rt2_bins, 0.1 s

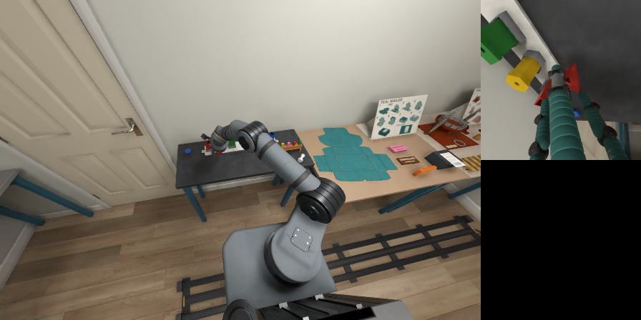R 720 193 105, 49 13 -86, -83 -23 -50, 56. Base. Head -9 52. Camera 14 156 883, 61 -10 -79, -16 -99 0

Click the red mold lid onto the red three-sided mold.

0 142 138 134 128 128 138 163 128 128 128 128 128
